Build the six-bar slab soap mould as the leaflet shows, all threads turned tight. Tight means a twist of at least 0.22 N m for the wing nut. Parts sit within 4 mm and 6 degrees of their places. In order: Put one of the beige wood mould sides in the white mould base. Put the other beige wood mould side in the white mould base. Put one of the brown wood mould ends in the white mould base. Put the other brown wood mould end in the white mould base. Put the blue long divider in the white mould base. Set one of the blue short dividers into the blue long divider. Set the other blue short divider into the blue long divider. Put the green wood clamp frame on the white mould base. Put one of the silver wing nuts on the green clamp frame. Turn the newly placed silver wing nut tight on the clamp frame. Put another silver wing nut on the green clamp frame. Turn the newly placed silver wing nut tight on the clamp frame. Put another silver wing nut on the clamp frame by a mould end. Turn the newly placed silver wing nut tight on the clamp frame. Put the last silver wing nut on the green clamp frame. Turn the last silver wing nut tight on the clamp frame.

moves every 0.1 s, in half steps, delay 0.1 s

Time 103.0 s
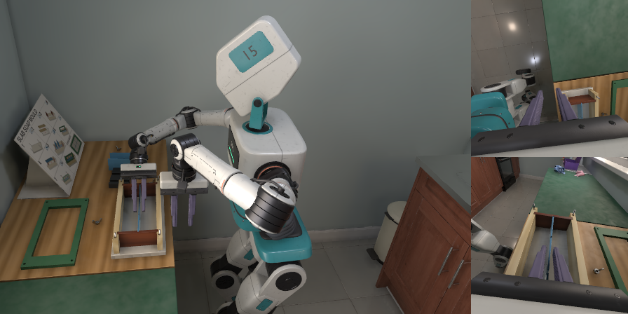C531 R434736532513564424401500483018e469693644 L479696474497600504402498482034e532631416

R500492500
R500480500
R499462502
R498450508500502500506
R491442522502512501500
R484444539503520499500e518462539
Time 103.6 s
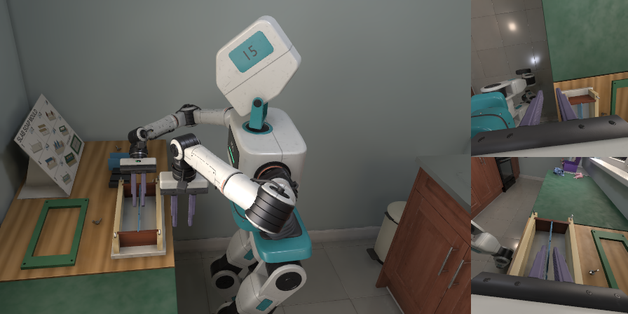C531 R434730532513564424401500484018e468690645 L479696474497600504402498482034e531631416

R476454564504532500500e536458557 L500500500
R468470585504542500500e555460569
R465482599505548498500
R461490606505552498500
R461496610507552499500
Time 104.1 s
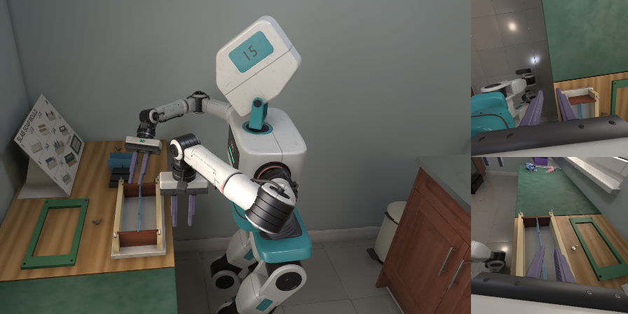C531 R426718551487567427401500517024e480680660 L479696474497600504402498482034e532631416

R462500613506552497500
R460502612506554497500
R462506613507554495500
R464506614505554494500
R465508617505554494500
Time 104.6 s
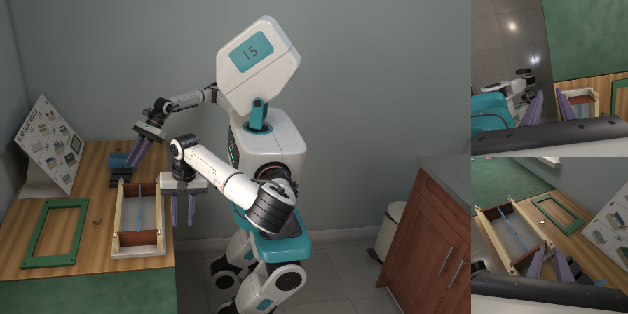C531 R416717582456572446422500563024e498673672 L479696474497600504402498482034e532631416

R465510617505554494500
R465512615505554496500
R468516610503552495500
R472520603503548495500
R477520587503542495500
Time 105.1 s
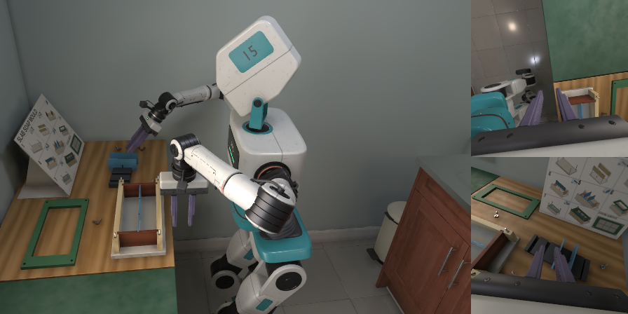C531 R406720613440576475462501593024e507670675 L479696474497600504402498482034e532631416

R482518570503534495500
R489514548502524496500
R492510528501514498500
R497506514
hold
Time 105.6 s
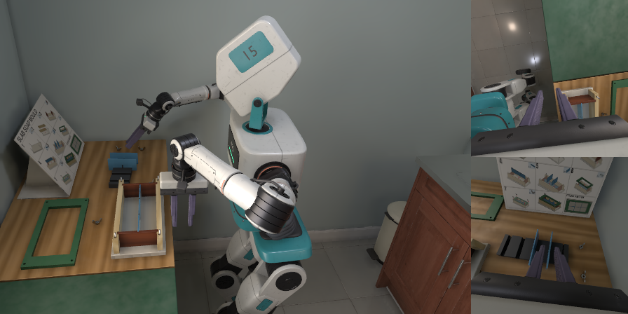C531 R402725630439579493489500599024e507671675 L479696474497600504402498482034e532631416

hold
hold
hold
R501508498
R501520498500502500500
R503534499
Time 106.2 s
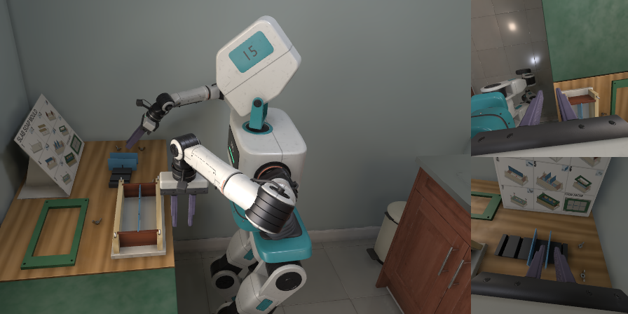C531 R402726631439579494490500599024e507671675 L479696474497600504402498482034e531631416

R504542497
R503544499
R503538499
R502526501
R500514500
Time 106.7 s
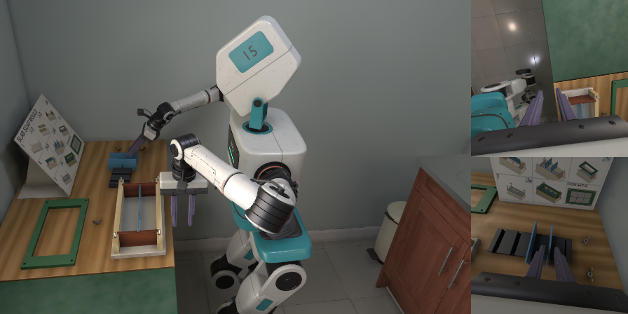C531 R403736630439579494490500600024e506672675 L479696474497600504402498482034e531631416

R500506500
hold
hold
hold
R500500500500500500476
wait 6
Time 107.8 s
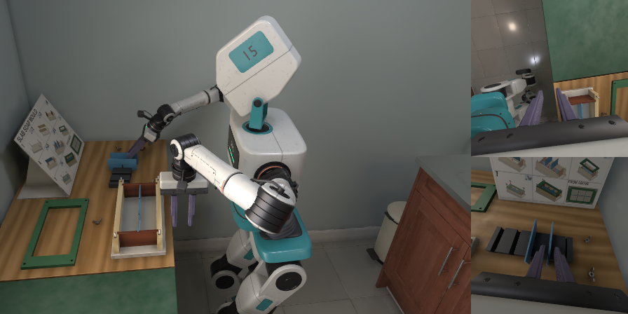C531 R403738630439579494490500600024e506672675 L479696474497600504402498482034e532631416

hold
hold
hold
R500496500
R500490500
R500474500
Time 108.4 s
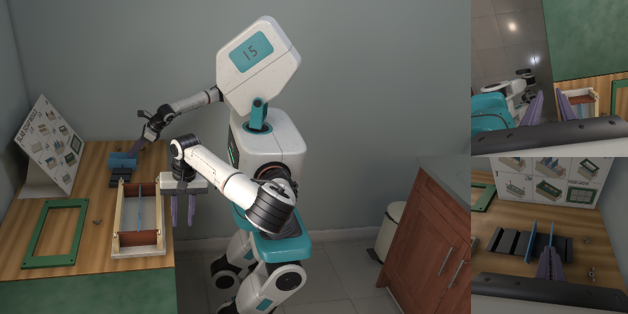C531 R403737630439579494490500600003e506672675 L479696474497600504402498482034e532631416

R500458500
R499442493
R499430479498500499500
R500428462496498495500
R501430442494498495500e459498488
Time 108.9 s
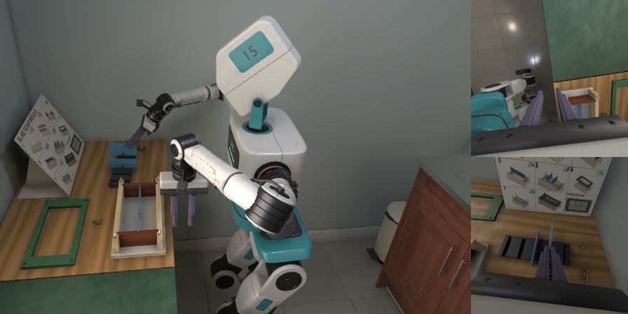C531 R403723627439579493490501600003e506671675 L479696474497600504402498482034e531631416

R501438424493498492500e445498481
R503446411493498492500
R506456402494498490500
R510462397494496490500
R513466396493496492500
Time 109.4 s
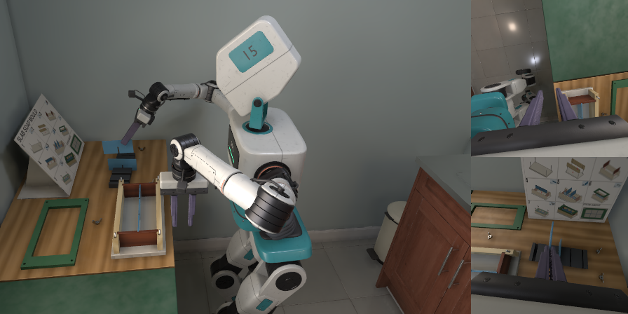C531 R404708604446583487488508599003e491671669 L479696474497600504402498482034e531631416

R516472398495498493500
R522476397497498494500
R525480396498496495500e436484440
R529486396500496496500
R534490398502496496500
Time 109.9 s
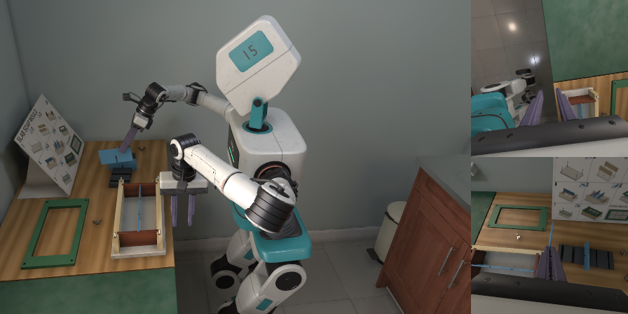C531 R410701576452586483486512598003e472670654 L479696474497600504402498482034e531631416

R540496401
R543498403502498501500
R550504404505496503500
R552510408506496505500
R554516413505498507500
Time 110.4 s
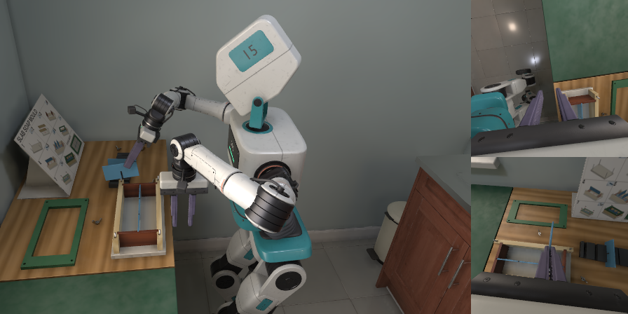C531 R422701549452586485484508598003e458667633 L479696474497600504402498482034e531631416

R558524418503498511500e477476414
R559534425503498513500e484472418
R555542434503500513500e488472422
R546546450503500511500e493478431
R534544464503498508500e496496446
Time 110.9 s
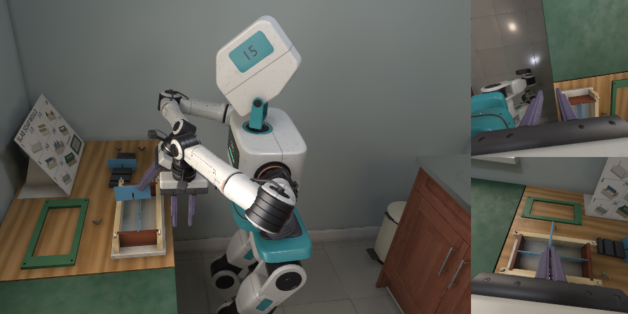C531 R437710529443581489483502599003e452661610 L479696474497600504402498482034e531631416

R523538478500498504500
R512528490
R505518496500500500500
R501508498
hold
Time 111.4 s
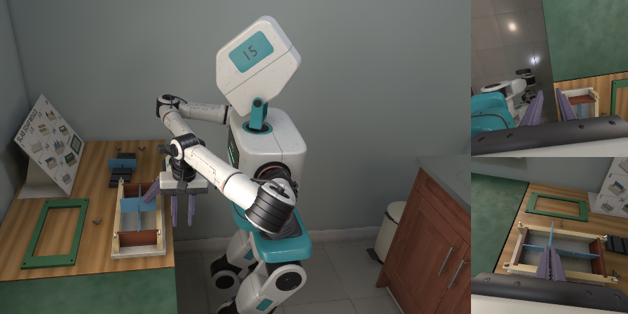C531 R441717525440579489482501598003e451663601 L479696474497600504402498482034e531631416

hold
R500502500
R500506500
R500510500
R500510500502500501500
R500510500
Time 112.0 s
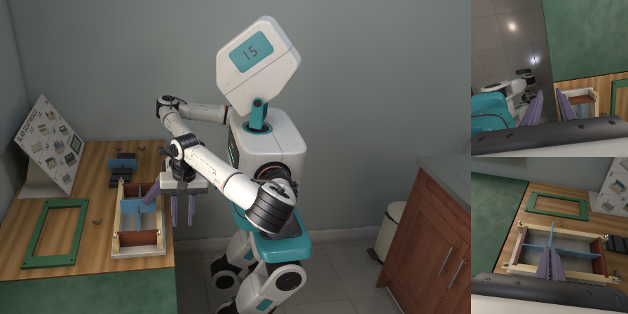C531 R441719525440579489482500598003e451663601 L479696474497600504402498482034e532631416

R500510500
R500510500
R500508500
R500506500
hold
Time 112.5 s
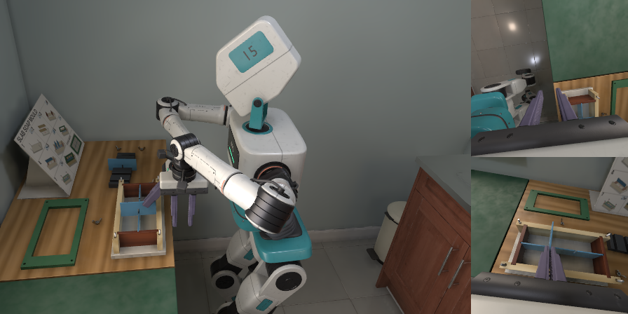C531 R441721525440579489482500598003e451665600 L479696474497600504402498482034e532631416

hold
hold
R499506502
R501512503
R502514501
R500512500
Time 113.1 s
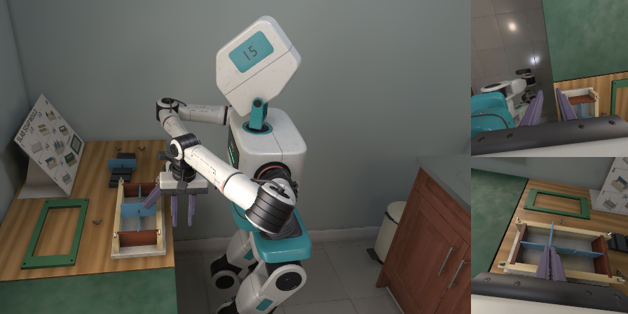C531 R441723525440579489482500598003e451666601 L479696474497600504402498482034e532631416

R500510500
R500508500
R500506500
hold
hold
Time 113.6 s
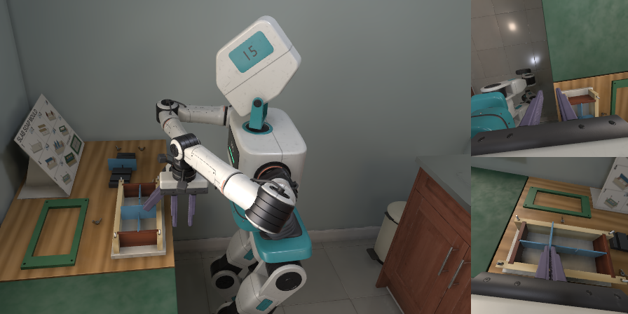C531 R441726525440579489482500598003e451667600 L479696474497600504402498482034e531631416

hold
R501500498498500499500
R499504497
R498508499
R500510500
R500508500
R500508500
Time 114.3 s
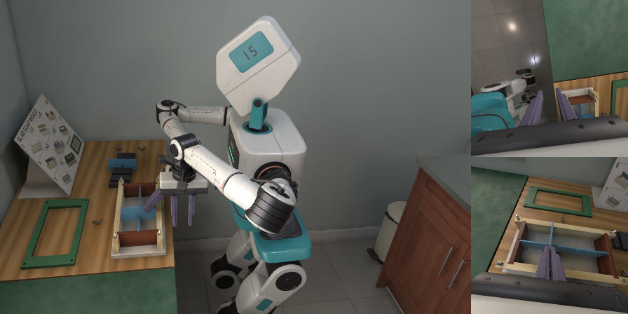C531 R441727525440579489482500598003e451668601 L479696474497600504402498482034e531631416

R500510500
R500510500
R500506500
hold
hold
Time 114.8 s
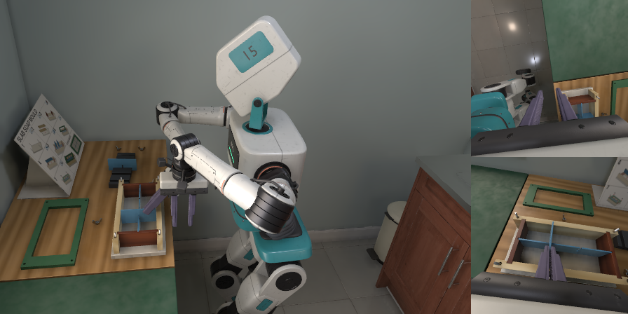C531 R441729525440579489482500598003e451669601 L479696474497600504402498482034e531631416

R500506500
R500514500
R502520501
R502522501
R501518498
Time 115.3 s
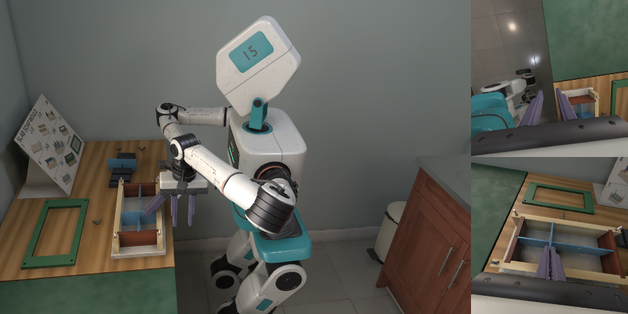C531 R441732525440579489482500598003e451671601 L479696474497600504402498482034e531631416

R500512500500500500515
hold
hold
R500500500
hold
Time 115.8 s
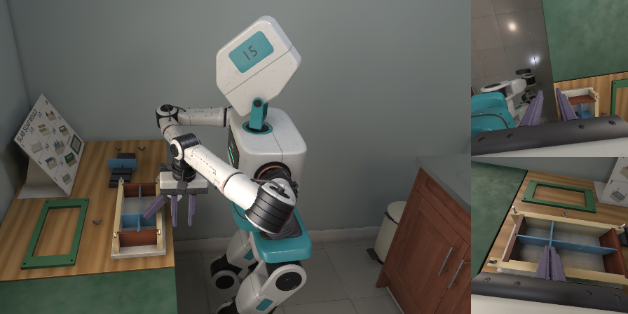C531 R441735525440579489482500598008e451673600 L479696474497600504402498482034e532631416

hold
hold
hold
R500492500
R500482500
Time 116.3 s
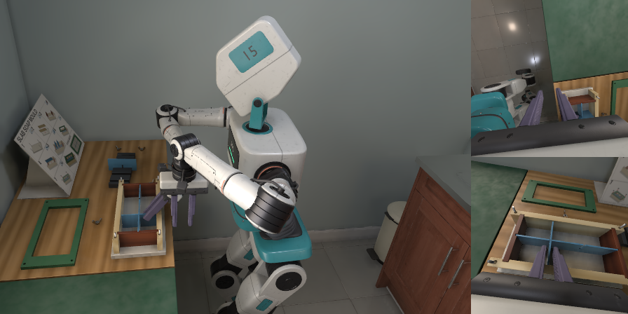C531 R441735525440579489482500598018e451673600 L479696474497600504402498482034e531631416

R498466499
R495452502502502501506e497468501
R484442510e500460513
R470440518500502500500
R455450535500504500500
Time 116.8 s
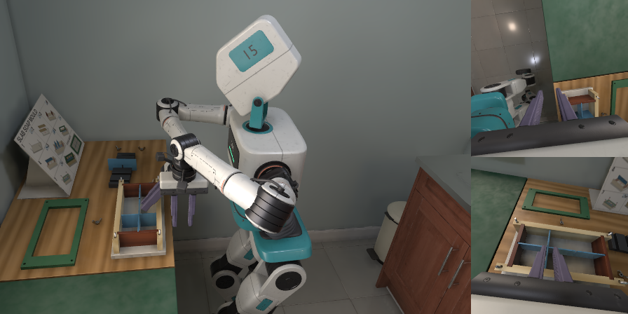C531 R439723526439579490483500599022e451666601 L479696474497600504402498482034e531631416

R442462551500504500500
R436480568500504500500
R433494582500504500500
R437500591499504502500
R443502597499504502500
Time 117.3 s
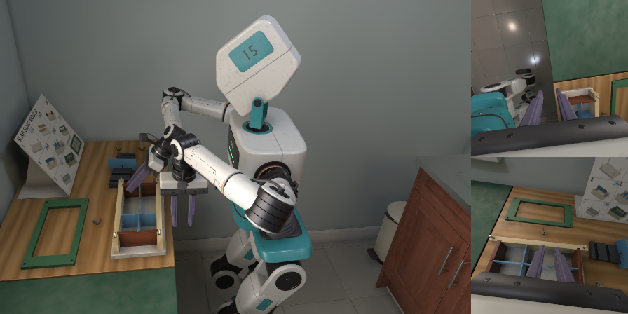C531 R424716541440579492486500599024e454663621 L479696474497600504402498482034e532631415

R450504600e544502597
R457506601502502501500
R462506604
R467508607500504500500
R474510608
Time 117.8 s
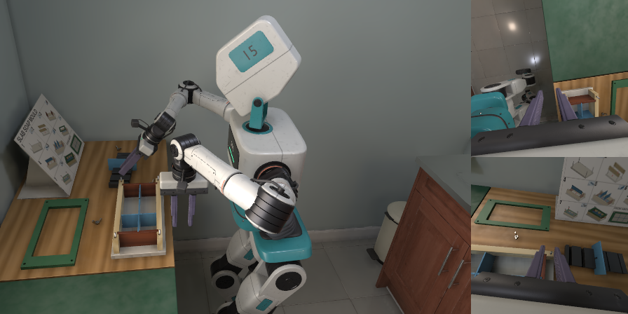C531 R410717571439579493489500599024e466665647 L479696474497600504402498482034e532631415

R478510608
R481512607500502500500
R485514603500504500500e572502553
R491516596
R494518587502502501500
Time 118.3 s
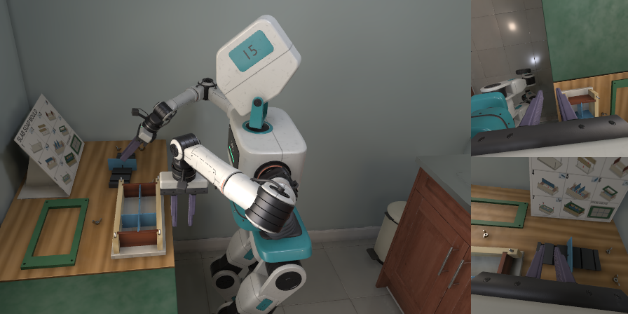C531 R405720598439579494491501600024e485667666 L479696474497600504402498482034e531631415

R496518572
R497514557
R498510539500502500500
R499506524
R499504511
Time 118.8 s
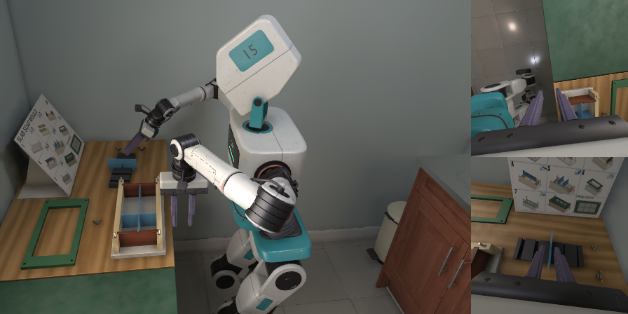C531 R404724616438579495492500600024e498668672 L479696474497600504402498482034e531631415

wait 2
R500500500
hold
R500508500
R500520500
R502534501500498500500
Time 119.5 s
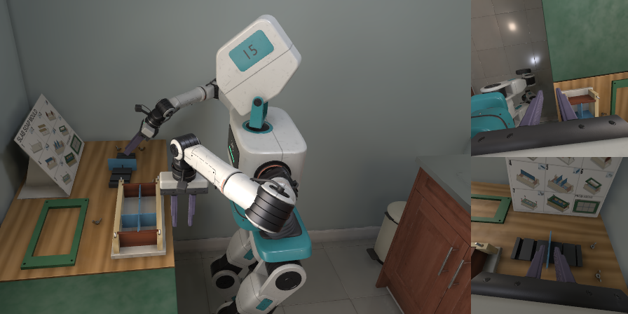C531 R404726617439579495493500600024e499668673 L479696474497600504402498482034e531631415

R502542501500496500500
R501544503
R502538501
R500526500
R500516500
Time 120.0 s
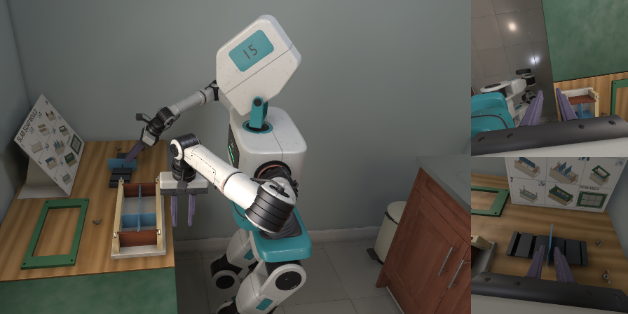C531 R404736617439579494491500600024e499670673 L479696474497600504402498482034e531631415

hold
R502502501
hold
hold
R500500500500500500476
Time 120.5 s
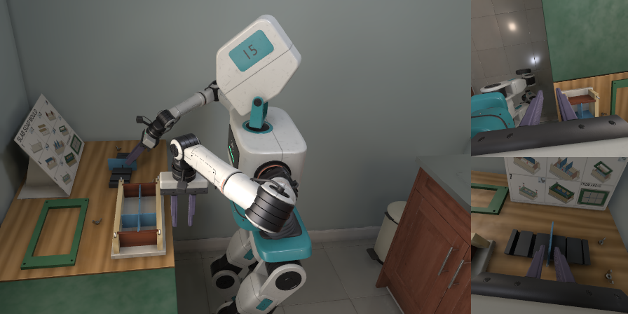C531 R404738617439579494491500600024e499671673 L479696474497600504402498482034e531631415

hold
hold
hold
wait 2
R500498500
R500492500
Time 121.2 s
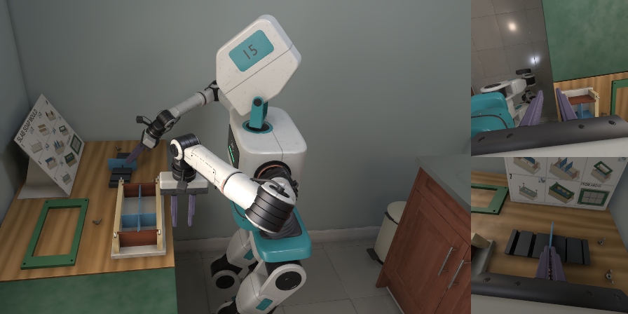C531 R404738617439579494491500600003e499671673 L479696474497600504402498482034e531631415

R500484500
R500466500
R499448497
R502432488501498498500
R504424475
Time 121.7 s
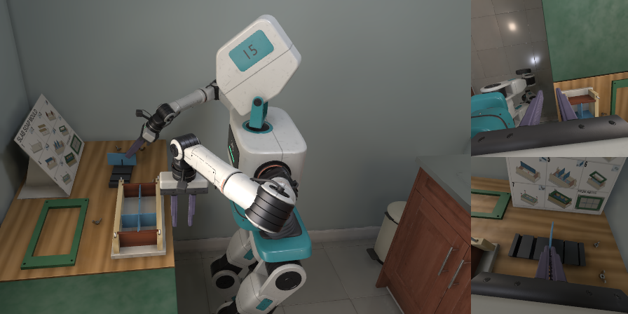C531 R404731617439579494491500600003e499670673 L479696474497600504402498482034e531631415

R507422456502498496500
R511426440503498495500e455476479 Le502500501
R517434423503496495500
R520442413503496495500
R525452407503496495500
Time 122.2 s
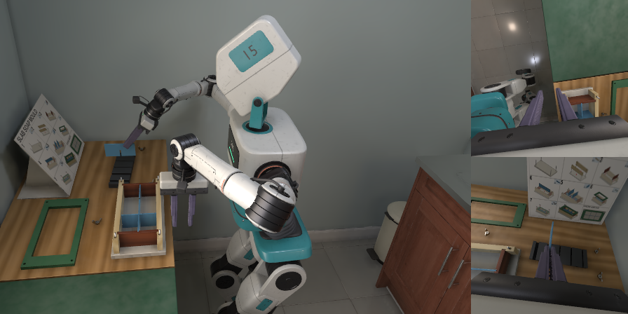C531 R407711604441581494488499599003e490665668 L479696474497600504402498482034e532631416

R531460406502496496500
R536468404501496498500e442468447
R542478405e444468442
R547490405500498500500e446474438
R551502405499496502500e449478433
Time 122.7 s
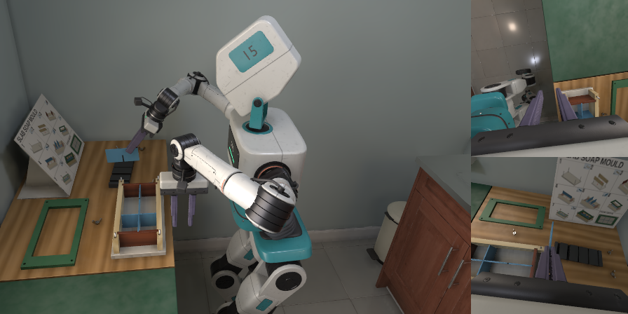C531 R417700576444582494485497599003e473657654 L479696474497600504402498482034e532631416

R553516410498496504500
R557528417498498504500
R554542426495498504500
R548550437495498504500
R540552453496498503500
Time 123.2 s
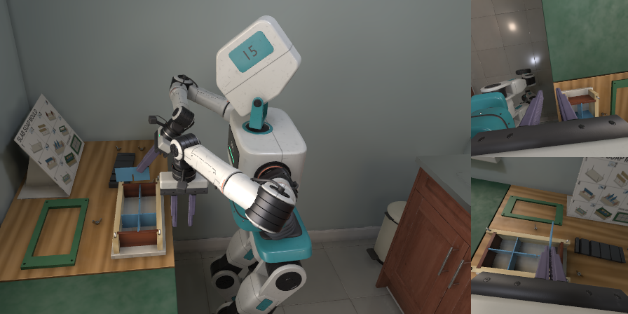C531 R432707553441580491483498599003e460654635 L479696474497600504402498482034e532631416

R528546467496498503500
R516534481
R508524493
R503514499e500498496
R500506500e501496498
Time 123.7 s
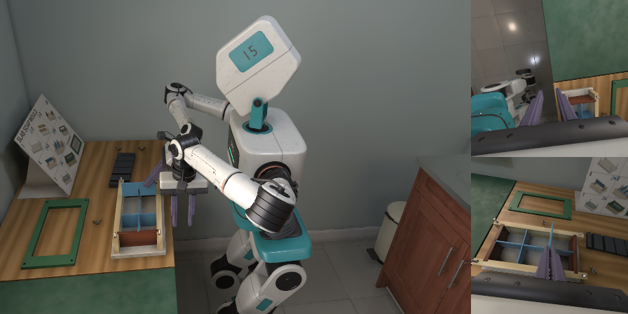C531 R437717547440579489482500598003e455660626 L479696474497600504402498482034e532631416

hold
R499500502
hold
hold
hold
R500504500
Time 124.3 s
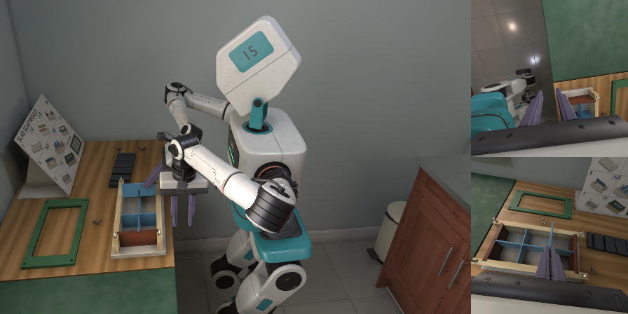C531 R437718547440579489482500598003e455659626 L479696474497600504402498482034e532631416

R500508500
R498510499
R500510500500502500500
R500510500
R500508500
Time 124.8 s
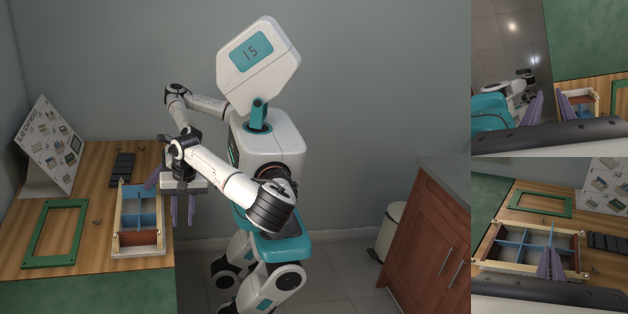C531 R437720547440579490483500599003e455660625 L479696474497600504402498482034e532631416

R500508500
R501508498
hold
R500502500
hold
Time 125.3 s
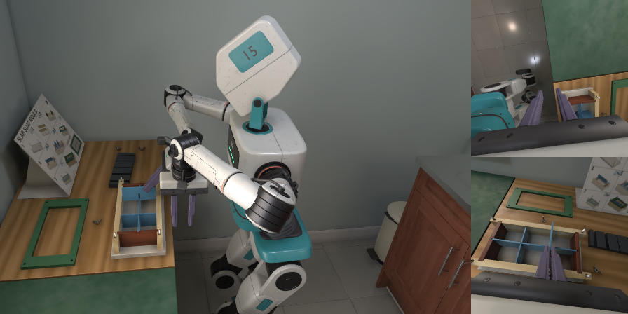C531 R437722547439579490483500599003e455662625 L479696474497600504402498482034e532631416

hold
R500506500
R501512503
R501514503
R500514500
R500510500
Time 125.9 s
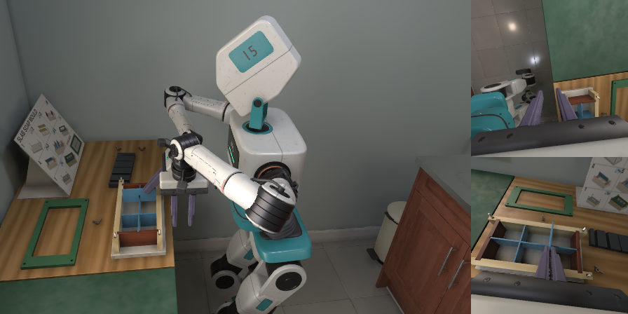C531 R437724547439579490483500599003e455663625 L479696474497600504402498482034e532631416

R500508500
hold
hold
hold
R501502498500498500500
R501506498
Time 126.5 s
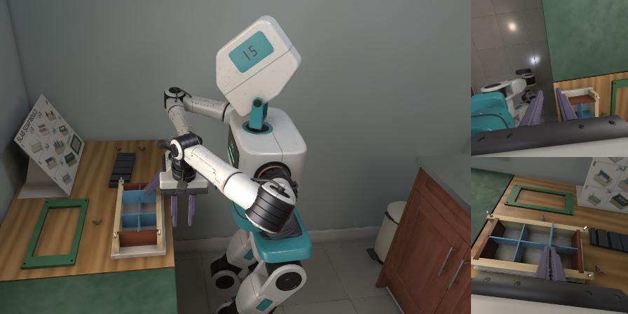C531 R437726547439579490483500599003e455664625 L479696474497600504402498482034e532631416

R501508498
R501508498
R500508500
R500510500
R500510500
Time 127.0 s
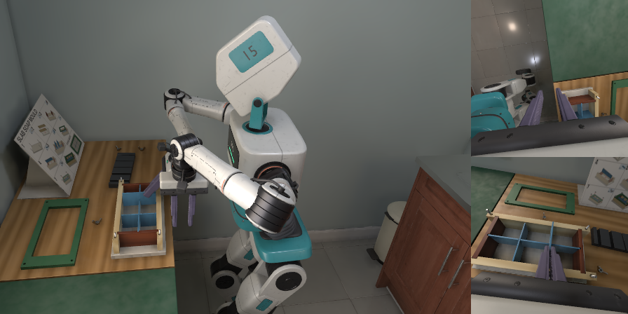C531 R437728547439579489482500598003e455665625 L479696474497600504402498482034e532631416

R500508500
R500506500
hold
hold
hold
R500506500
